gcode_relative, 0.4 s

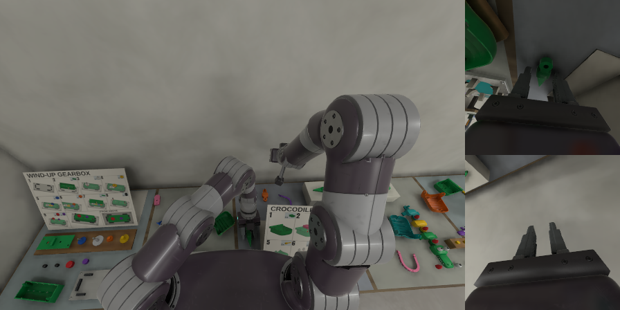R 493 -213 326, 64 -9 -76, 15 99 0, 29. L 284 -90 20, -41 -3 -91, 7 -100 1, 44. Base. Head -2 49. Camera 20 -5 892, 65 -2 -76, -4 -100 0

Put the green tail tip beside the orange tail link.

T1 G91 G1 X0.0 Y0.0 Z0.0 A0.0 B0.0 C0.0 S50.6
T2 G91 G1 X-0.3 Y0.4 Z-0.4 A0.1 B0.1 C0.0 S0.1
